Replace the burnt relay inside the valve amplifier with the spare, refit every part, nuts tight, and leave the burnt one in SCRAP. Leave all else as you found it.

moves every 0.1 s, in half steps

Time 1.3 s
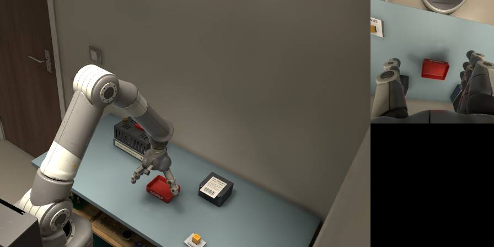C535 R493776531500600500410500544152t500408676i530590678m500590678r470590678e448635481

hold
B500500502
B500500508
B500500517
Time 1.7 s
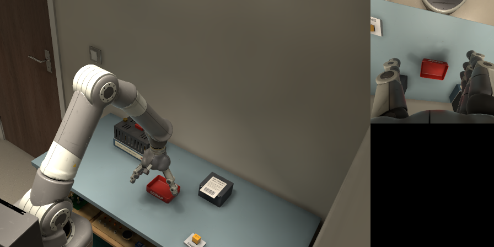C535 R492776533500600500410500543152t500408676i530590678m500590678r470590678e448635481

B500500525
R498500502 B500500533
B500500540
B500500547
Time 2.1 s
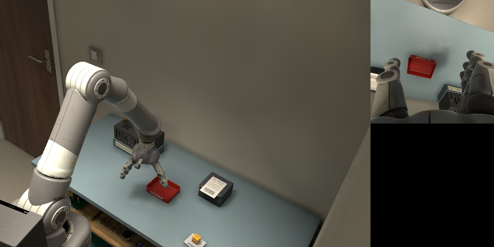C535 R479776541500600500406500533152t500408676i530590678m500590678r470590678e442635484

B500500553
R498500500 B500500559
B500500565
B500500570
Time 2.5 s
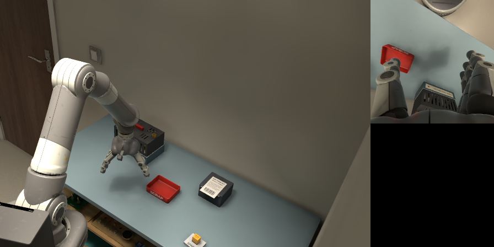C535 R456776552500600500401500515152t500408676i530590678m500590678r470590678e431635489

B500500574
B500500577
B500500579
B500500581
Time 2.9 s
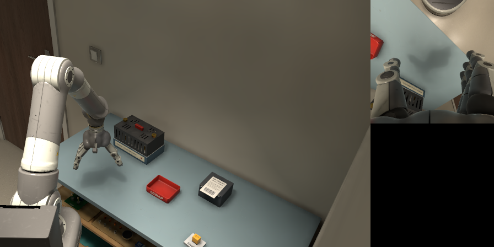C535 R424776559500600500400500491152t500408676i530590678m500590678r470590678e415635492

R498500500 B500500582
B500500581
B500500581
B500500579
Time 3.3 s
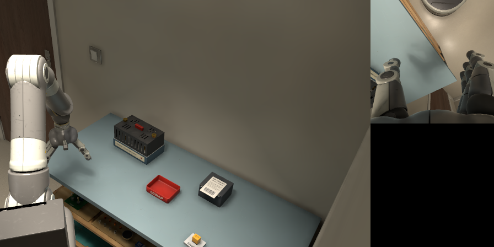C535 R390776558500600500406500467152t500408676i530590678m500590678r470590678e398635491

B500500577
B500500573
R502498500 B500500570
B500500565
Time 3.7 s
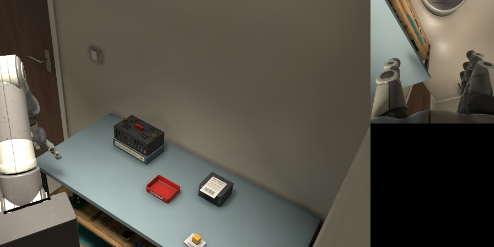C535 R361776551500600500415500447152t500408676i530590678m500590678r470590678e383635487

B500500559
B500500553
B500500547
B500500539
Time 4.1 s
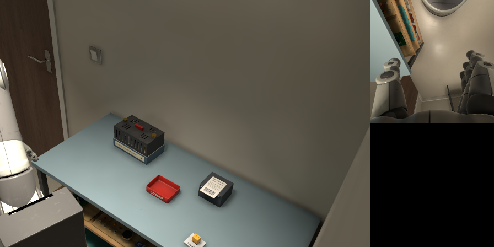C535 R342776541500600500425500434152t500408676i530590678m500590678r470590678e373635481

R502500502 B500500532
B500500525
B500500517
R502500500 B500500508
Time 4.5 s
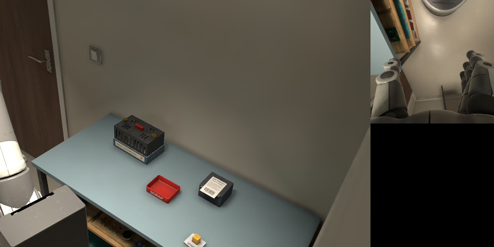C535 R334776537500600500429500429152t500408676i530590678m500590678r470590678e368635478

B503500502
B512500499
B523500499
B534500499
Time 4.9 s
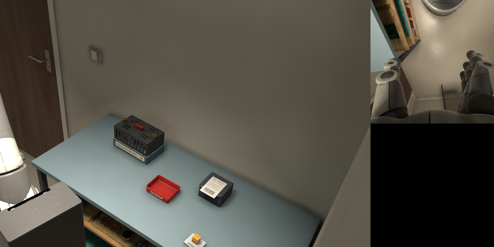C535 R330776542500600500430500429152t500408676i530590678m500590678r470590678e365635482

B544500500
B553500500
B559500500
B563500500
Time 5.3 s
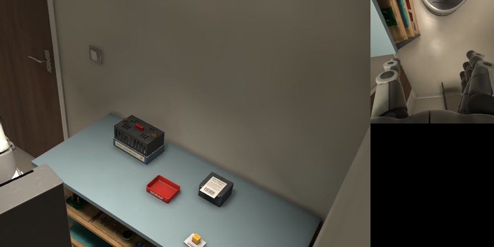C535 R313776559500600500429500429152t500408676i530590678m500590678r470590678e349635497

B565500500
B564500499
B562500499
B557500500
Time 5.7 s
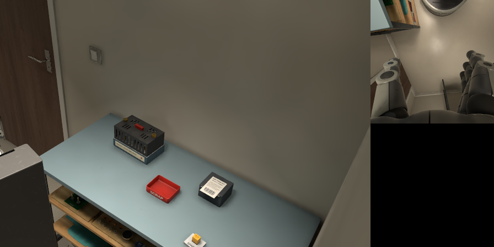C535 R293776578500600500429500429152t500408676i530590678m500590678r470590678e329635517

B550500500
B541500500
B531500500
B521500500
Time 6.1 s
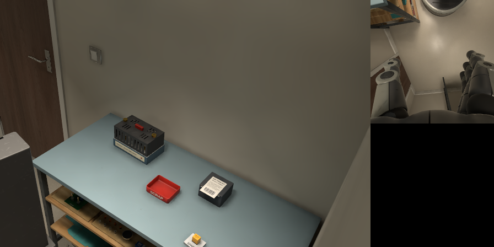C535 R281776590500600500429500429152t500408676i530590678m500590678r470590678e316635530

hold
B501500496
B499500489
B500500480
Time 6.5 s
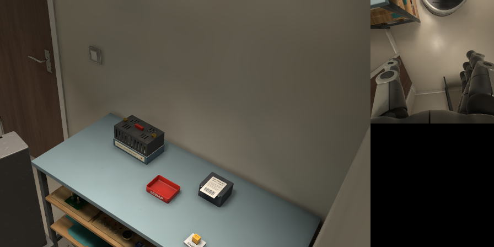C535 R283776592500600500428500431152t500408676i530590678m500590678r470590678e315635532

R499502504 B500500471
B500500463
B500500456
R502500500 B500500448
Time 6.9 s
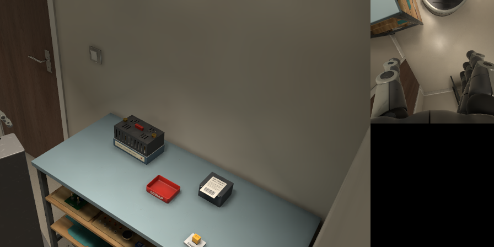C535 R297776600500600500420500440152t500408676i530590678m500590678r470590678e321635537

B500500442
R502500500 B500500436
B500500431
B500500427
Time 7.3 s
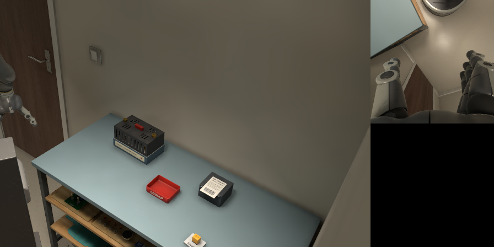C535 R323776610500600500410500457152t500408676i530590678m500590678r470590678e333635542

B500500423
B500500421
R502500500 B500500419
B500500418
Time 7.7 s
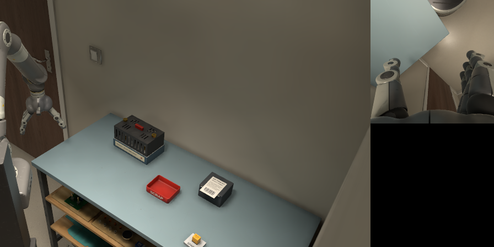C535 R357776614500600500402500480152t500408676i530590678m500590678r470590678e350635546

B500500419
B500500421
B500500423
B500500425
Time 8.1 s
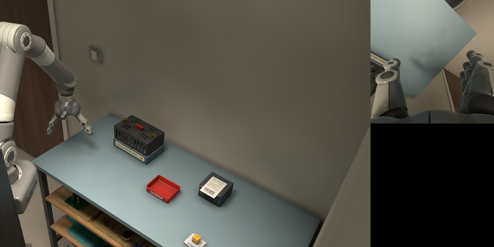C535 R389776610500600500400500504152t500408676i530590678m500590678r470590678e366635545

B500500429
B500500434
B500500439
R498500500 B500500446
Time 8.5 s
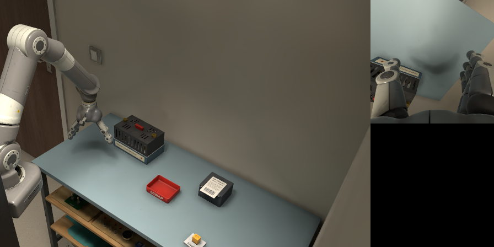C535 R415776600500600500403500524152t500408676i530590678m500590678r470590678e380635542

B500500453
B500500461
B500500469
R498498502 B500500477
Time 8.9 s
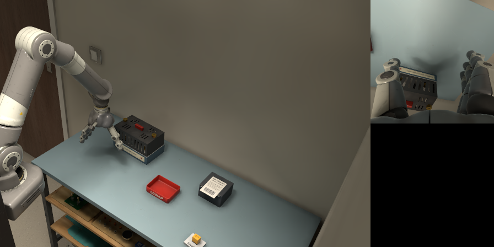C535 R428776593500600500406500535152t500408676i530590678m500590678r470590678e388635538

B500500485
R498500502 B500500493
hold
hold
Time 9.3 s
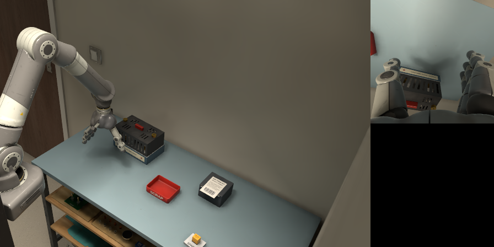C535 R430776592500600500407500537152t500408676i530590678m500590678r470590678e390635538

hold
R506494503500506500500t500503500i500497500m500497500r500497500
R509488507502512502500t500511500i500489500m500489500r500489500
R511484509502516502500t500511500i500489500m500489500r500489500
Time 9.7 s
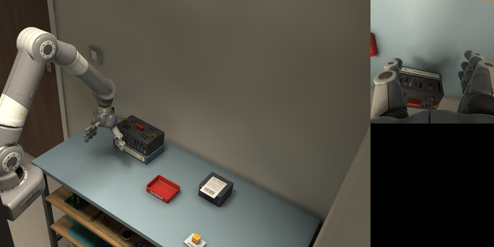C535 R431774593499600501409499542144t500415677i530582679m500582679r470582679e390635537

R511484508500516502500t500510499i500490499m500490499r500490499
R511484509500516500500t500508499i500490499m500490499r500490499
R513484512502520500500t500507500i500489500m500489500r500489500
R520482515502528502500t500506500i500488500m500488500r500488500
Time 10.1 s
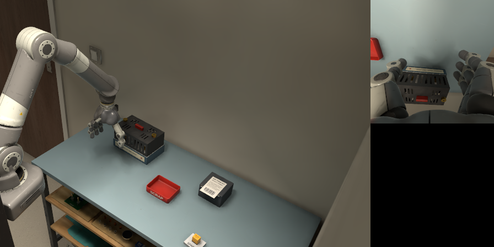C535 R434770596499600502417498555121t500425676i530569678m500569678r470569678e389635537

R526478520501534504500t500507500i500488500m500488500r500488500
R527478522501536504500t500508499i500488500m500488500r500488500
R530478520501538504500t500508499i500488500m500488500r500488500
R527476522501538504500t500509499i500488500m500488500r500488500
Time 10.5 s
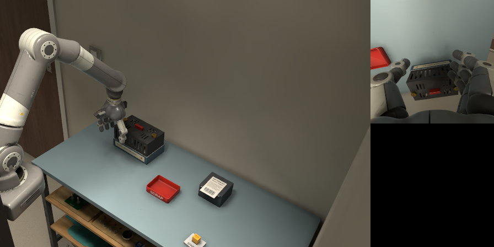C535 R440765600496600503436495576097t500433676i530554678m500554678r470554678e390636539

R527476522501538504500t500509500i500488500m500488500r500488500
R527478522501538504500t500511500i500488500m500488500r500488500
R527480522501538504500t500511500i500488500m500488500r500488500
R529480522501538504500t500511500i500488500m500488500r500488500
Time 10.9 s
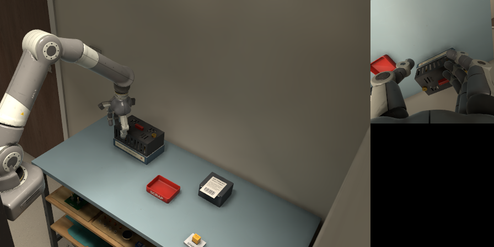C535 R446761605494600506461493592071t500445676i530539678m500539678r470539678e392638541

R527480524501538504500t500512500i500488500m500488500r500488500
R527480522501540506500t500512500i500488500m500488500r500488500
R527480522501540506500t500512500i500495500m500495500r500495500
R529480522499538506500t500512500i500496500m500496500r500496500
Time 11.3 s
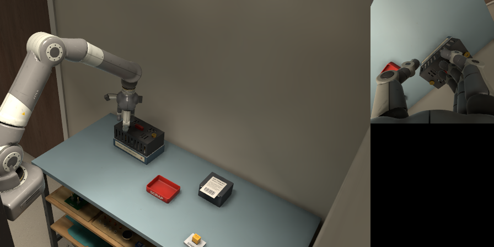C535 R452756610492599508491491599047t500458676i530528678m500528678r470528678e394641544

R527480524499538506500t500512500
R527482524499538506500t500512500
R527482522501538506500t500509498i500494499m500494499r500494499
R529482522501538506500t500502500i500499500m500499500r500499500
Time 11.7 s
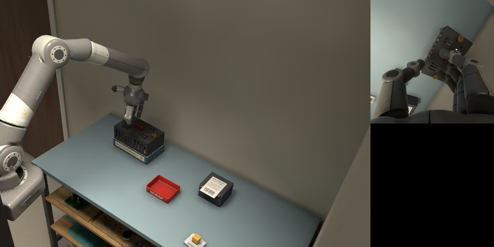C535 R458752615490599510521492598030t500470675i530524678m500524678r470524678e396645548

R530484520499538506500t500508498i500496499m500496499r500496499
R527484522499536506500t500501500i500502500m500502500r500502500e507524523
R525486522499536506500t500501501e507524521
R525486522499536506500
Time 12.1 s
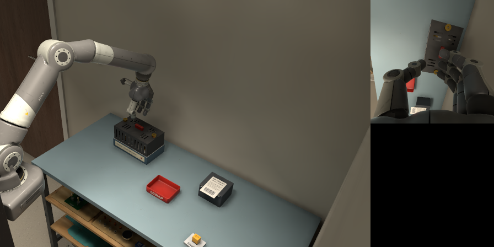C535 R464749620488599512548495588029t500472675i530525678m500525678r470525678e399650552

R528486518499536506500t500499501
R522490515499530506500
R514494514499522504500
R511498511499516504500
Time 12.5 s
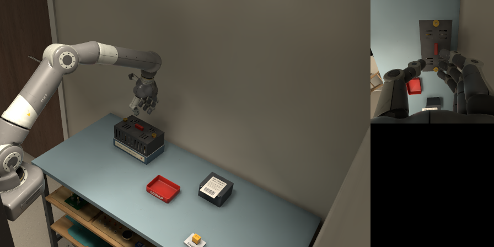C535 R468747624487598514565498576030t500472676i530526678m500526678r470526678e402654555

R511500509499514504500
R511500508499514504500
R511498508500514502500
hold
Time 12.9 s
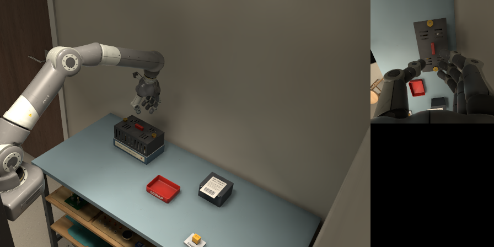C535 R471746625486598515573500569030t500472676i530526678m500526678r470526678e404657557

R502500500502502500500
hold
R500500500500500500500
hold
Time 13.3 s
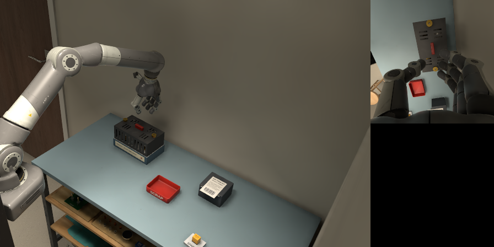C535 R471746626486598515573500569030t500472676i530526678m500526678r470526678e404657557

hold
hold
hold
hold
R493496507496516501500
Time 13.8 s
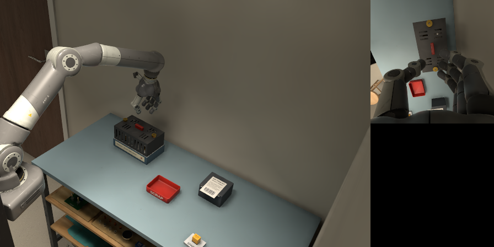C535 R471746626486598515574500567030t500472676i530526678m500526678r470526678e404657557

R484496514492534503500
R469504524488558502500
R459516533484578502500
R455522536484584500500
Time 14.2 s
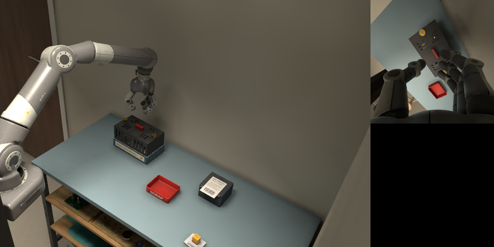C535 R464748631490599511597507525030t500472676i530526678m500526678r470526678e397659562

R457526537484586500500
R457530533484586500500
R457532535486588498500e446538545
R457534537488588496500e442542543
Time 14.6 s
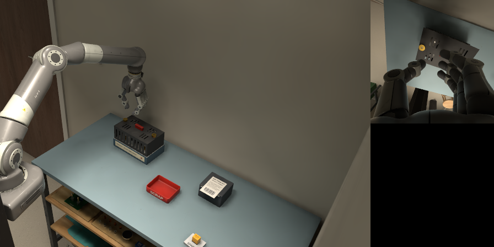C535 R455755639496600504591505459030t500472676i530526678m500526678r470526678e386666571

R455538536489588494500
R460542531491582493500
R471538524495560493500
R482526514497536496500
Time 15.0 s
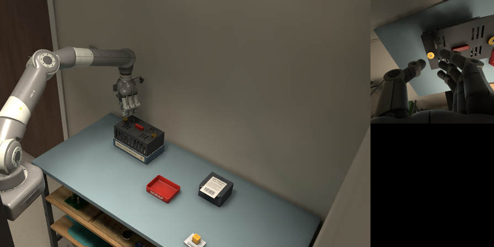C535 R447763645501600499558498418030t500472676i530526678m500526678r470526678e376676579

R495512505
hold
hold
hold
hold
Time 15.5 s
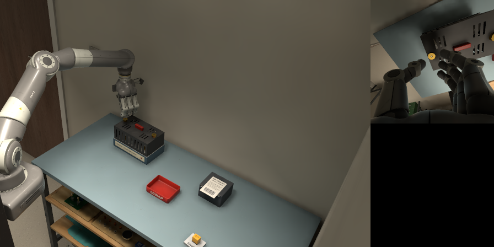C535 R446764645501600498555498416030t500472676i530526678m500526678r470526678e375677580

hold
hold
R498520500
R498540500502502502500
R500550500
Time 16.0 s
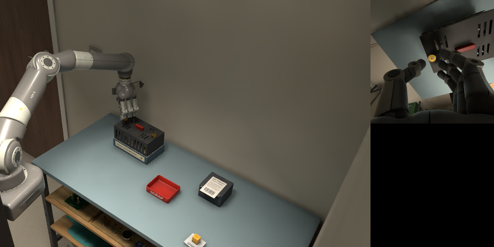C535 R446770645500600499554499416030t500472676i530526678m500526678r470526678e375679580

R502550500
R500540500
R498526500
R500512500
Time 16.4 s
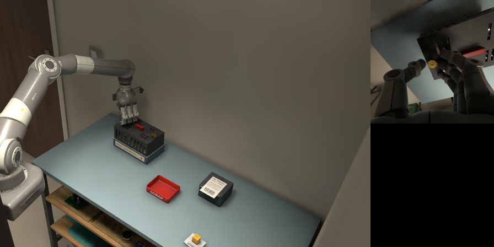C535 R446777645500600499554499416030t500472676i530525677m500525677r470525677e376682582

R500506500i500501501m500501501
Rr500501501
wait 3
Rm500502501
Ri500502501
hold
Rr500502501
hold
Rt500501500i500501501m500501501r500500501
R500504500t500505500i500495500m500495500r500495500
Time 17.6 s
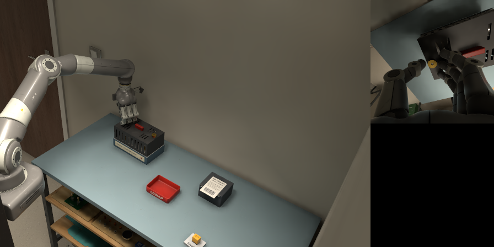C535 R446777646501600499554498416030t500472676i530526678m500526678r470526678e376683582

R500502500500500500500
R500500500t500505500i500494500m500494500r500494500
R500496502500498500500t500502500i500499500m500499500r500499500
R500496500500482500500t500506498i500497499m500497499r500497499
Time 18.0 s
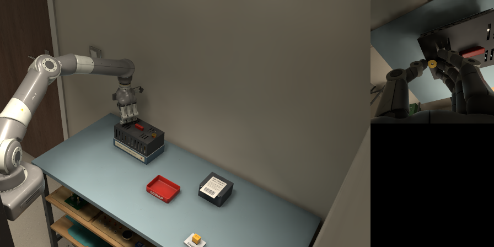C535 R446776646501600498556498417021t500477676i530521678m500521678r470521678e376682582

R500498500500460500500t500511496i500495498m500494498r500495498
R500498500500432500500t500514495i500493498m500493498r500493498
R502498498500408500500t500511495m500492497e511480489
R502498498500396500500t500511496i500496499m500490497r500496499
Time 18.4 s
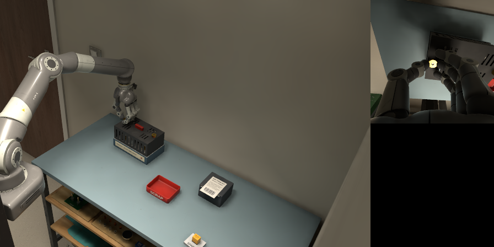C535 R446776646502600499592498461016t500481674i530514676m500521678r470514676e377679580

R502500498500392500500r500497499
R504500499500392500500t500509497m500489497
R504500499500392500500r500499500
R504500499500392500500t500508498m500490497r500501500
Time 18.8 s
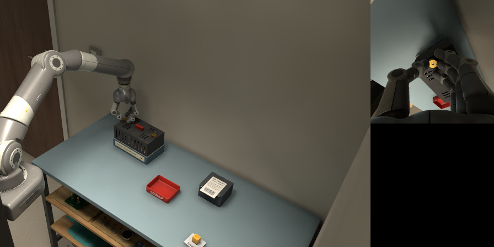C535 R446776645502600501591498542016t500481675i530513676m500521678r470512676e383673576

R504500501500392500500t500507498i500501501m500491497r500501501
R502500500500392500500t500506499i500502501m500493498r500502501
R502502500500392500500t500504499i500502501m500494498r500502501
R502502500500392500500t500503499i500503501m500495499r500503501e526492487
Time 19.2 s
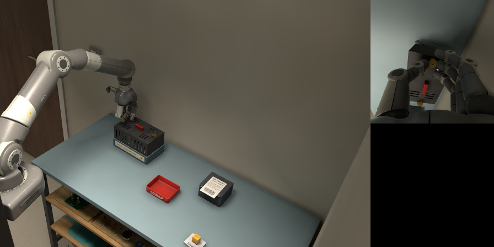C535 R446776645501600502531498595017t500480675i530514677m500521678r470514677e389669572

R502502502500392500500t500502500m500496499
R502502502500390500500t500501500i500503501r500503501
R500502502500390502500t500501500
R498502502500392502500t500501500m500497499
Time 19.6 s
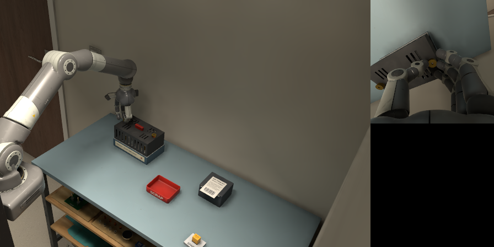C535 R446776645499600501450498587018t500479676i530517678m500521679r470517678e396668569

R498502502500394500500t500500499i500501500r500501500
R498502502500394500500i500501500r500501500
R500504502500394500500m500498499
R500504500500396502500t500504499i500499500m500497499r500499500
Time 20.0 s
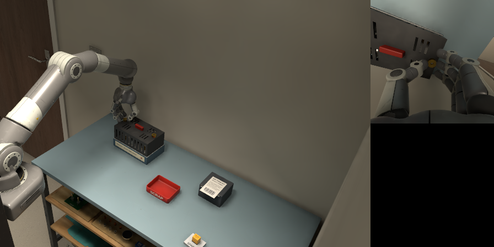C535 R446776646499600500403499523019t500478675i530518678m500520678r470518678e402668566

R500502500500396502500t500508498i500497499m500495498r500497499e519506492
R500502502500406500500t500513496i500495498m500492498r500495498
R500502500500424500500t500513495i500495498m500491497r500495498
R498502500500452500500t500511496r500497499
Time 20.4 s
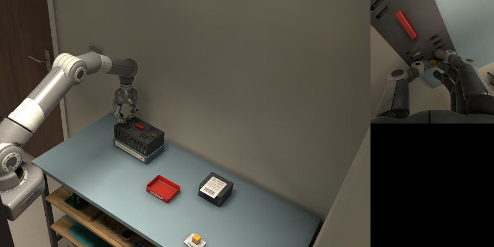C535 R447776646499600499408498460016t500481675i530513676m500520678r470513676e406669565

R498502500500480500500t500507497i500499500m500492497r500499500
Rt500505499i500501501m500493498r500501501
Rt500504499i500502501m500494498r500502501
Rt500503499i500503501r500503501
R498502500500502500500t500502499i500501500m500497499r500501500
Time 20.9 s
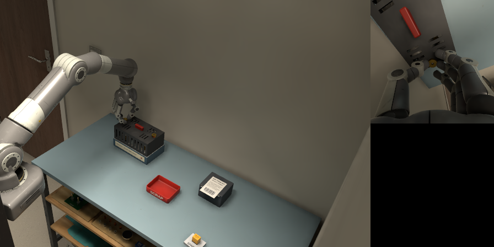C535 R447776646499600499410499456017t500480675i530515677m500521678r470515677e406669564

R498500500500506500500t500501500i500499500m500500501r500499500
R498500500500520502500t500499500i500500499m500502500r500500499
R498500500500542502500t500498500i500502500m500503500r500502500
R500500498500564500500t500497500i500504500m500504500r500504500
